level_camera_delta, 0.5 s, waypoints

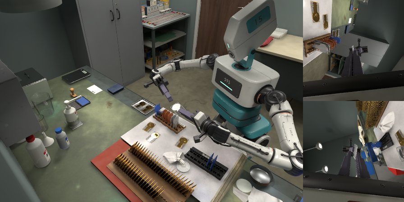R 83 696 944, 31 4 -95, 39 91 16, 16. L 137 700 830, -55 17 82, -42 -90 -9, 1. Base. Camera 942, -2 60 80, 100 3 0

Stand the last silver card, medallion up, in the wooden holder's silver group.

R501500499 L494497506509500503499 B500500500
